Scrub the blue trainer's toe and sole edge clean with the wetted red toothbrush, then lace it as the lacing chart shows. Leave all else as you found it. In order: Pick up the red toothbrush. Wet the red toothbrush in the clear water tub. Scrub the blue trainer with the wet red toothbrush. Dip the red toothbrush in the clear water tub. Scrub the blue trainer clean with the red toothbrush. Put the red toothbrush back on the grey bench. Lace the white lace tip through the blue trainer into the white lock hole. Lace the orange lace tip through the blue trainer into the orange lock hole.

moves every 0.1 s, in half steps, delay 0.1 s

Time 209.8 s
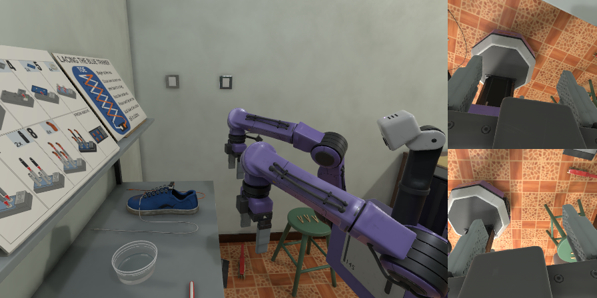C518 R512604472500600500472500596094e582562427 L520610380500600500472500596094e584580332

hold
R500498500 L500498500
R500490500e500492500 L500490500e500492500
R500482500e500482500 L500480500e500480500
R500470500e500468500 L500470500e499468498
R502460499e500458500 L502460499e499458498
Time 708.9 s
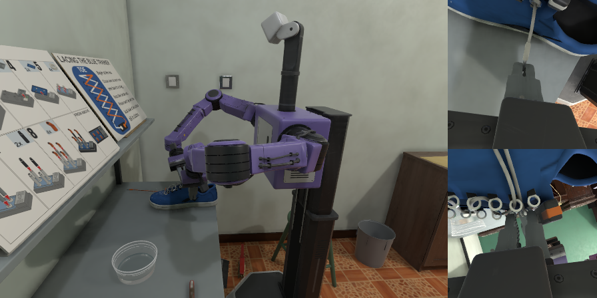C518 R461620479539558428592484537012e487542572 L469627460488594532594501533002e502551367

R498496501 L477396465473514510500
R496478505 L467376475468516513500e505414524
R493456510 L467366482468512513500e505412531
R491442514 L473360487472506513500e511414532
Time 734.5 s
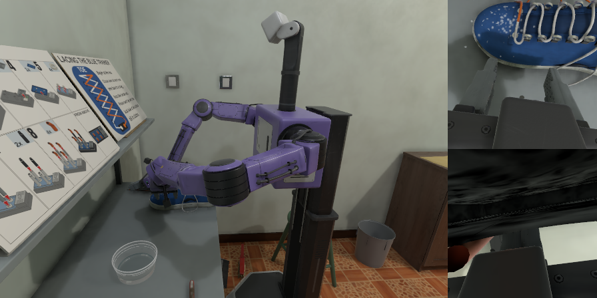C518 R388644510411545505494500400004e474552540 L443627464491579561599500514060e501563368

R500500500500500497500
R498500501499500488500
R497502500499500481500
R498502501498500484500
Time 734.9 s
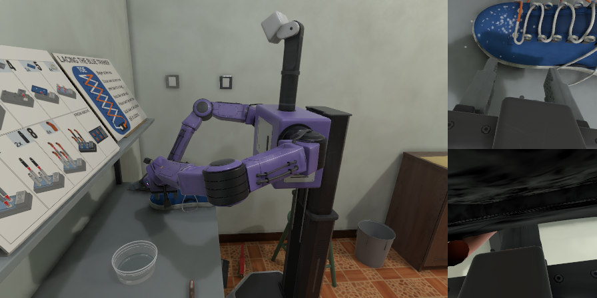C518 R388644510412547505494500400004e474551540 L443627464491579561599500514060e501563368

R500502500
hold
hold
R502478499499498496500e503474498
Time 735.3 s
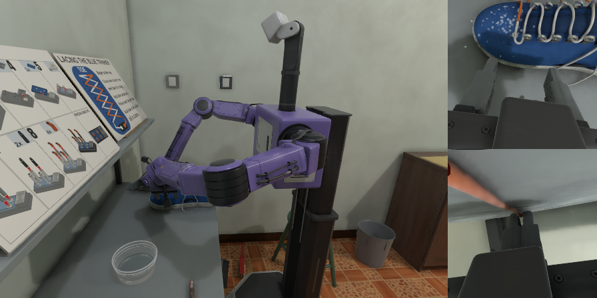C518 R387644510415553505494500400004e474550541 L443627464491579561599500514060e501563368

R505456497498494494500
R515444494492482489500
R532450489484468482500
R546460485478456479500
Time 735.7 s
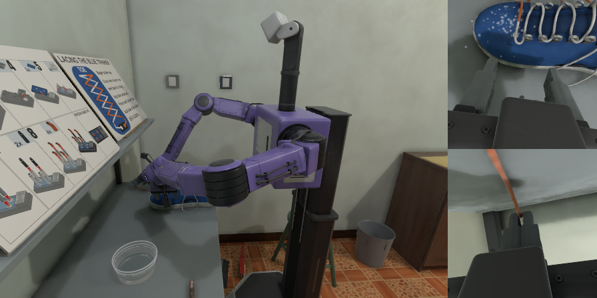C518 R388639509417555501498499400004e476544543 L443628463491579561599500514060e501563368

R556466482473446480500
R559466480471442484500 L501500502
R562464480471438487500
R564464479473438493500
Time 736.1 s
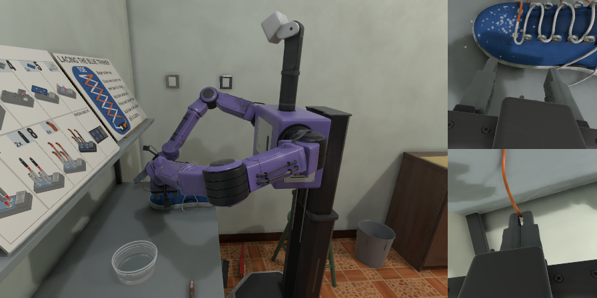C518 R397633507427563471524484404004e482539562 L443627464491579561599500514060e501563368

R566464482476436497500
R564466486482434506500
R563468489487434509500
R563472492491434514500
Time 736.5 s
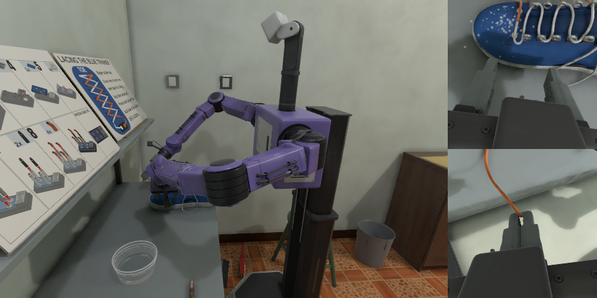C518 R408627503446558439556471422004e491547580 L444627464491579561599500514060e501563368

R561474493494434516500
R560476494498434518500
R560480494503434518500
R558484495506434518500e501512502
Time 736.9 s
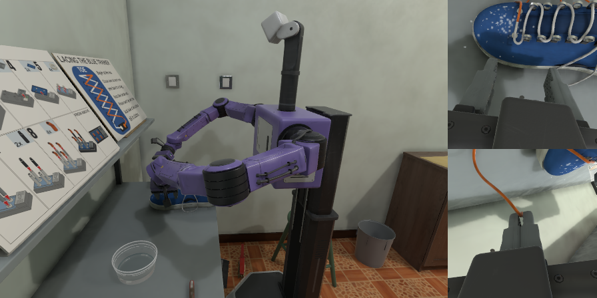C518 R418622501468552421583474450004e497555587 L443627464491579561599500514060e501563368

R556486496507434520500
R555488498510436520500
R554488496510436520500
R551490495510438520500
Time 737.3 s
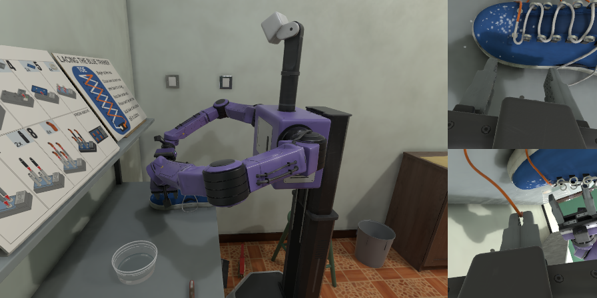C518 R428619500494553415598486484004e497556587 L443627464491579561599500514060e501563368

R547492493510440517500
R540496481511452512500
R530502463511466502500
R521508443513482493500e466492460
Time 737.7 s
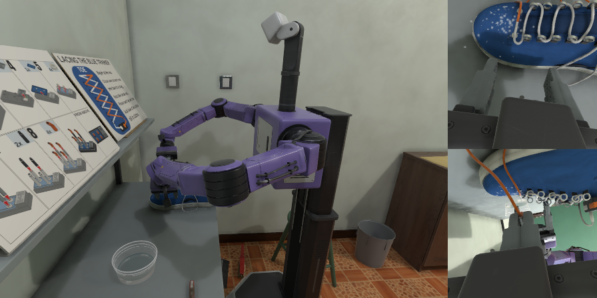C518 R436618499516558420598496517004e494554584 L443627464491579561599500514060e501563368

R513510429512494486500e459496450
R510512421513502483500e460498448
R510512424512504482500
R506508447508504487500
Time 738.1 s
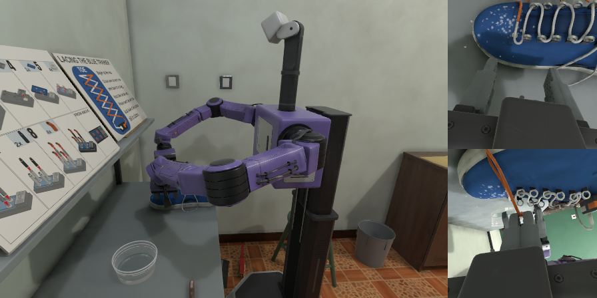C518 R439619488526562426596489524004e487553576 L443627464491579561599500514060e501563368

hold
R501500492
hold
hold
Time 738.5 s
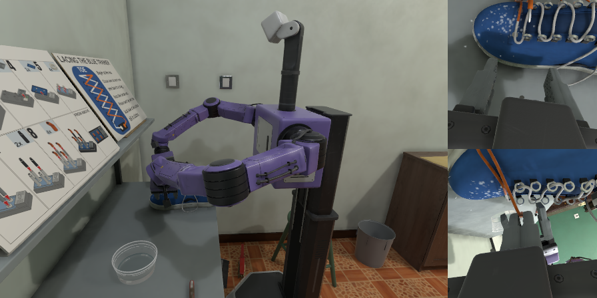C518 R440620481528563428596483522004e484553571 L443627464491579561599500514060e501563368

hold
R502508499 L499500498500500500460
R502516496500498500500 L500500500500500500460
R504524495 L500500500500500500461
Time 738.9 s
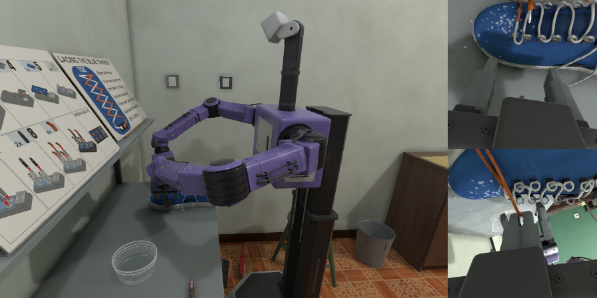C518 R440620481528563428596483522004e484553571 L443627464491579561599500514051e501563368

R504524492500498500500
R503520493
R503514493 L501500502497498500500
R503508493 L502502506486494498500
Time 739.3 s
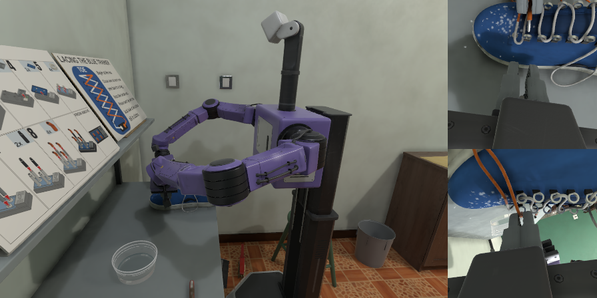C518 R441624480529563428596482523004e483554569 L443628464491579561599500514012e501563368

R503504490 L504506512474492494500
R503504488 L504508516464488491500
R505504487 L504510516461488491500
R504504485 L502508516465488493500
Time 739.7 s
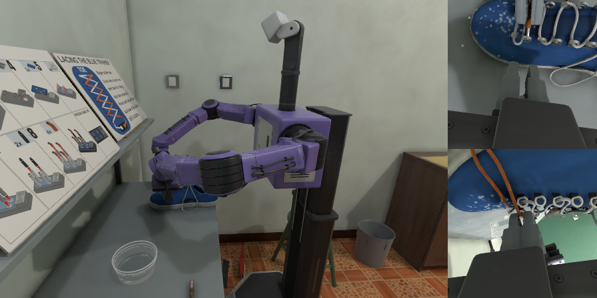C518 R441625479529563428596483523004e482555568 L444628465491586551598499518012e497558373

R505502487 L500508514472490495500
R505502487 L500508514482494498500
R503502488 L499508513490496500500
R503502490 L497506512
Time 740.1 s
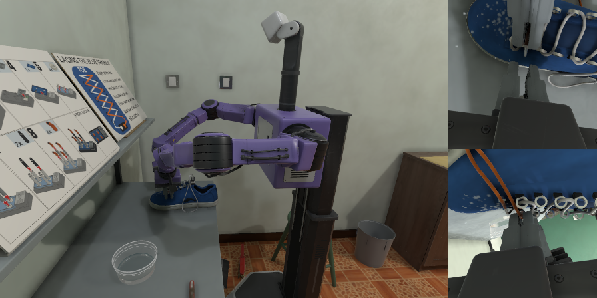C518 R442626476529563428596483523004e482555567 L444630468492593535597499524012e493551383

R501502492 L497506512e495508511
L499504508
hold
hold
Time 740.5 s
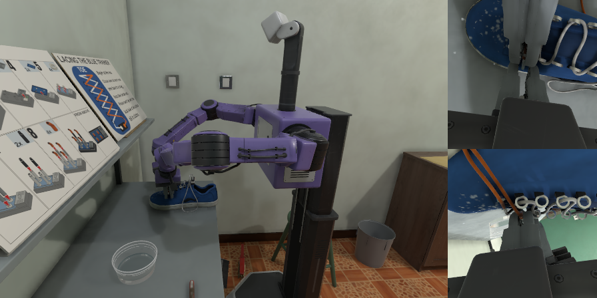C518 R442627475529563428596483523004e481555566 L444631470492594533597500525012e491552385

hold
L501500502500500500488
hold
L500500500
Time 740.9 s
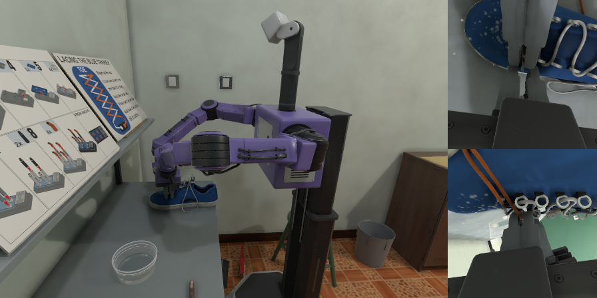C518 R442627475529563428596483523004e481555566 L444631470492594533597500525006e491552385

hold
hold
hold
R500500500500498500510
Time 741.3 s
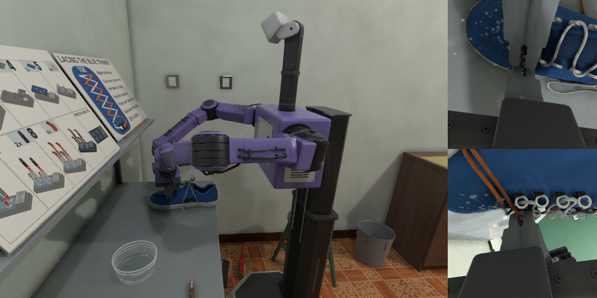C518 R442627475529563428596482523004e481555566 L444631470491594533597500525002e491552385

R500500500500498500508
hold
hold
L502500496
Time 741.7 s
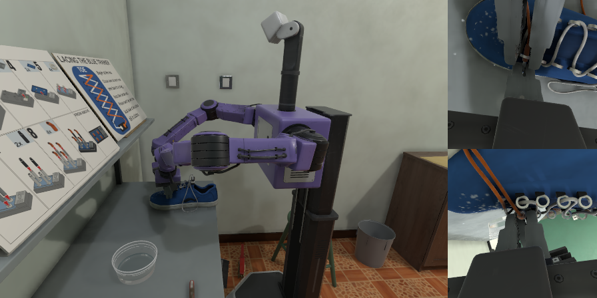C518 R442627475530563428596482524012e481555566 L444631470491594533597500525002e491552385

L505502489
L506506481
L507508473
L510510463
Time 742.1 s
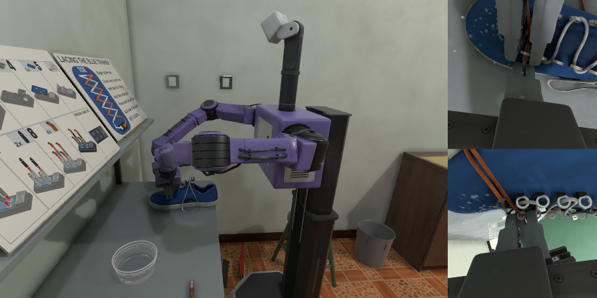C518 R442627475530563428595482524012e481555566 L444631469492594533597500525002e492552384

L512510455
L513510449e522504455
L514512443e523508454
L512500442497500500500e526498454
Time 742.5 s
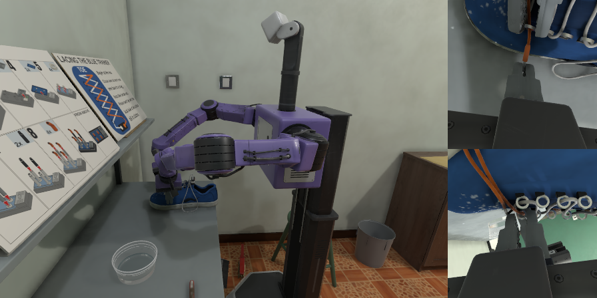C518 R442627475530563428595482524012e481555566 L446633462491594533597500525002e494552379

R500498500 L510476441494500502500e527482459
L503438449486498505500e525454473
L495400462477496509500e518426494
L487370475471494514500e517408510
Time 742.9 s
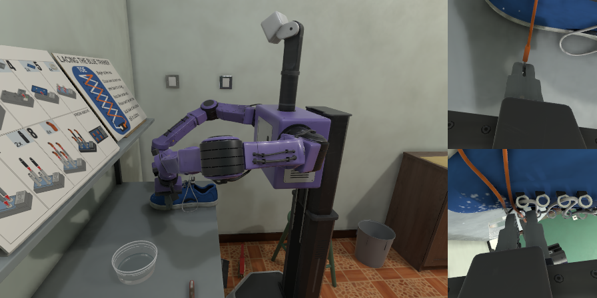C518 R442626475530563428595482524012e481555566 L448630452490595530597502525002e499549371

L484354482468494518500e518400522
L486350488472494523500e525402521
L489348491478494528500e535408514
R498488501 L491346494485494530500e540418508
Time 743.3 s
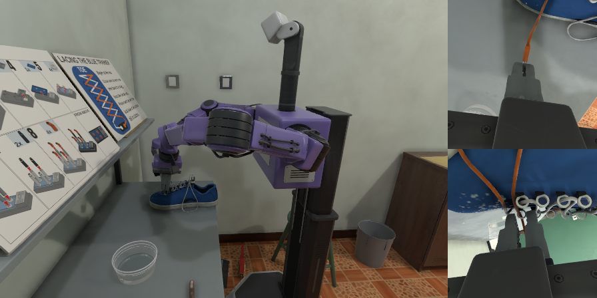C518 R442626475530563428595482524012e481555566 L445607448480597514595516527002e502534373

R495466506 L493344497489494533500e546422506
R504444512 L494344499490494534500e548428505
R523434518500502503500 L494344499490494537500e550432508
R532430524497506507500 L496344501490496537500e549438509
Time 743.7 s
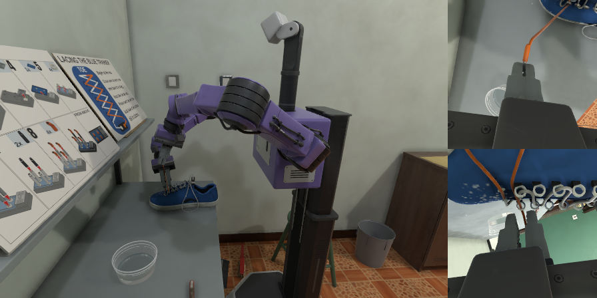C518 R442622476529563428596483524012e482553567 L444581447462592506589535528002e510520374

R524430530497510512500 L497344500490496537500e548442512
R525428541493516517500 L497342500491494536500e546446516
R543428550490522524500 L496342498491494536500e546450519
R553438546489522523540 L494342499491494536500e542454521
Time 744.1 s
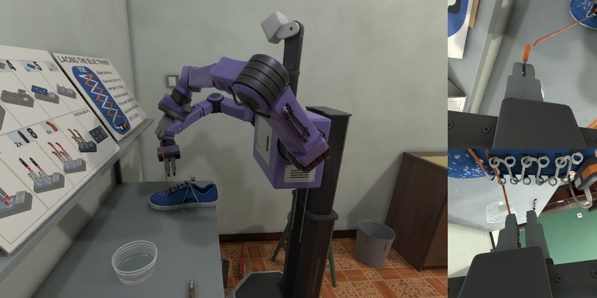C518 R446610481521564426598489519012e490546578 L443555447443582499579555528002e518510376

R541460527493514515540 L497340500490494537500e541458522
R520482510497506507540 L497340500490494537500e539462526
R504498499500500500540 L495342496490494537500e535464529
R498502497500500500527 L494344495491494536500e531468529
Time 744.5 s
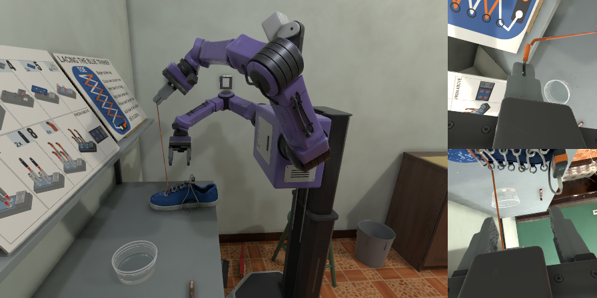C518 R453602487507562422600500509067e502544590 L443528447427568493564572526002e525502380

L496342498491496536500e529470531
L500340500491496536500e526474533
L503340500490496537500e521476536
L502352499492494533500e516480536
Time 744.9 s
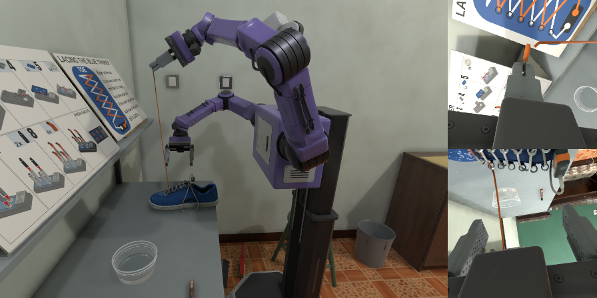C518 R452602487507562422600500509094e502544590 L441501447415552487548584524002e530497385

L499368496494496529500
L498394494497498520500
L501418492
L503444493
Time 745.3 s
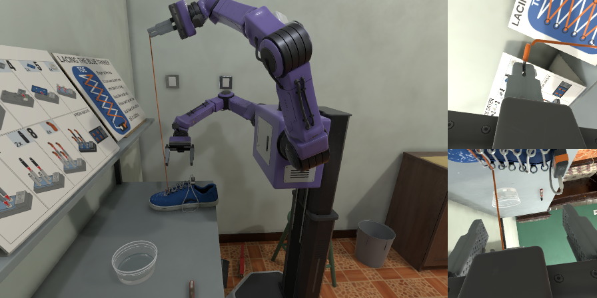C518 R452602487507562421600500509094e502544590 L441478446408537483533592521002e532494392

hold
hold
hold
hold
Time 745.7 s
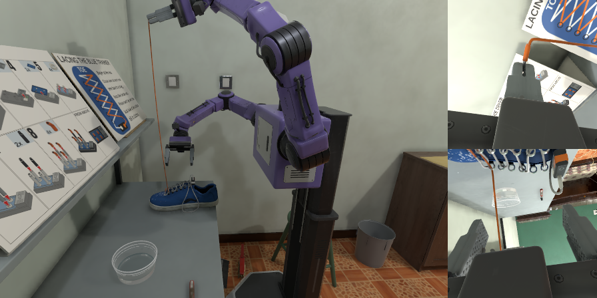C518 R453602487507562421600500509094e502544590 L442471446408535483531593521002e533493394

hold
hold
hold
hold
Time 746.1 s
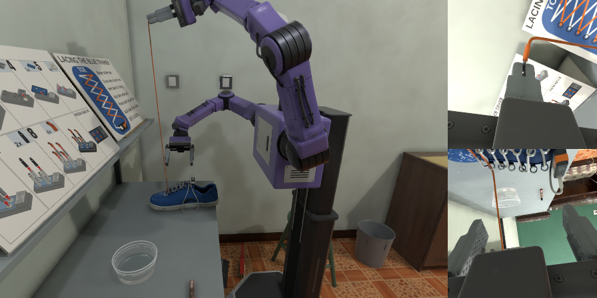C518 R453602487507562421600500509094e502544590 L442471446408535483531593521002e533493394

hold
hold
hold
R501504509504478516466 L497556495507498483500e489508491
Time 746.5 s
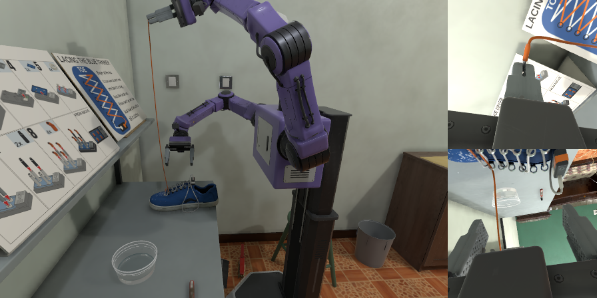C518 R453602487507562421600500509094e502544590 L442471446408535483531593521002e533493394

R502508516507458534500 L491612491514494465500e480514480
R500514520509442547500 L486658488521492450500e473520473
R498516521512440551500 L485670486523492446500e469522473
R498516521513438552500 L488672484525492445500e467528472
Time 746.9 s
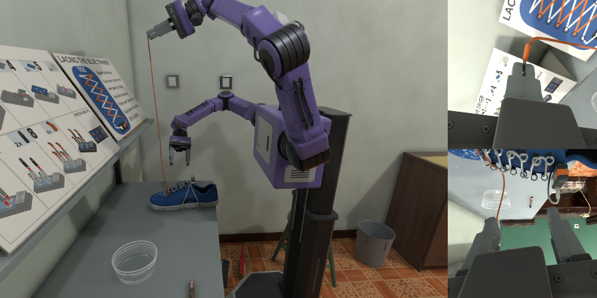C518 R453603489512565425595515528060e501545589 L441485445414549484544586527002e530495391

R497514524511438553500 L492668481523490446500e466530470
R500512524511438553500 L497662472525486453500e470532465
R497514524512438551500 L502656464527480459500e476534456
R496514522512438551500 L505652449530470466500e486536446
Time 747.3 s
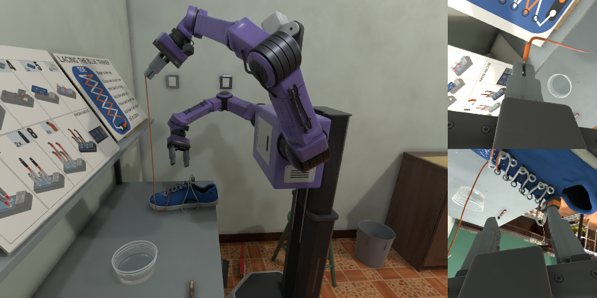C518 R452606493515574435570539560060e500545588 L439514441434574488565564541002e525500386

R495514521510438552500 L509646437532462472500e497536441
R495516521508438553500 L512640425534454478500e507538434
R494516519507438551500 L518634418533448484500e514540431
R493518515505438551500 L521632416531444485500e518540433
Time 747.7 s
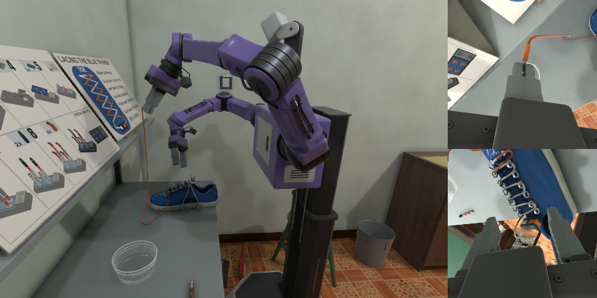C518 R452608496513582445529550581060e500546588 L439540432450586492563543565002e524506376

R493520510502438550500 L523628419529440486500e520538439
R491522509499438550500 L529622430529438486500e520534449
R490524507498436548500 L535616446527436486500e516528461
R491524504495436548500 L543608464524434485500
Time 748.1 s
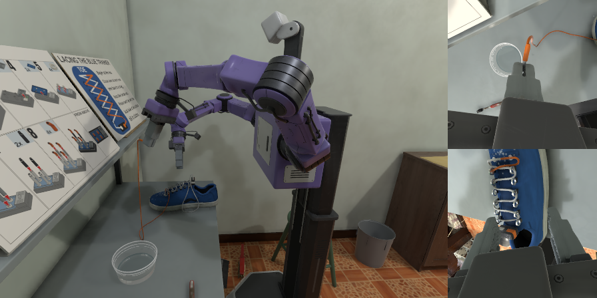C518 R450612499507586450482551584060e500548589 L443562418460591493539524589002e527513365

R490526500493436549500 L550600481523432484500
R489528498492434547500 L558590498520430483500
R489530495489434547500 L564584511518430480500e497490510
R489530495488432545500 L568582520516428478500e492488516
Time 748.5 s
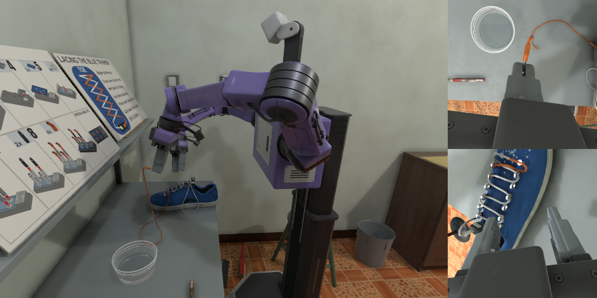C518 R449616499502586448439542567060e501552590 L451580413471595492502509600002e529514362

R491530494488434545500 L569582524516428478500e488490518
R488530494488432545500 L569580527518426480500e487490519
R490530493488434545500 L565580529518428480500e484492519
R491530494488432545500 L556584536517428483500e473496524
